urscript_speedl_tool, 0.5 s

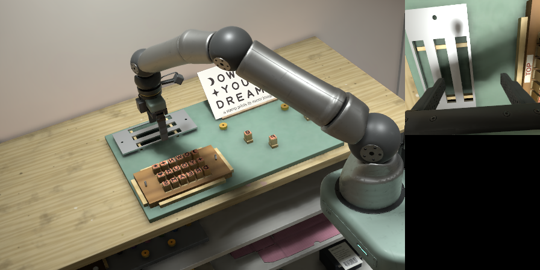R -253 1027 1380, 0 100 0, 41 0 -91, 93. Base. Camera 1107, -7 61 79, 99 12 0

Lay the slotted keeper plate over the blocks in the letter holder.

speedl(in_tool([0.022, -0.074, 0.043, 0.00, 0.00, 0.00]), a=5)
rq_move(40)
set_base([0.000, 0.000, 0.000])
